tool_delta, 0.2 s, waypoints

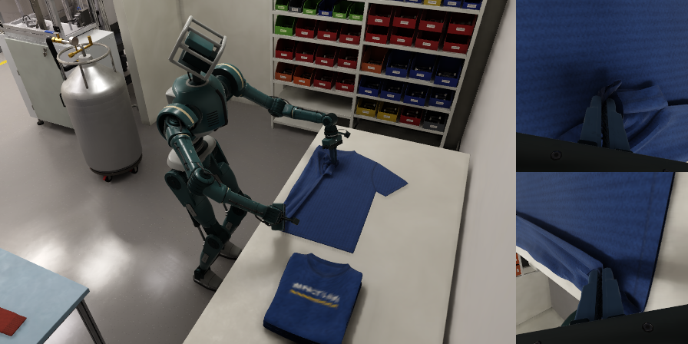R 75 1320 1305, 29 74 61, -6 65 -76, 4. L 347 1311 1706, 13 93 -34, -69 -16 -71, 4. Base. Camera 2156, -2 63 78, 100 3 0

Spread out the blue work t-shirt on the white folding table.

R495495495500500492498 L499505486494502506498
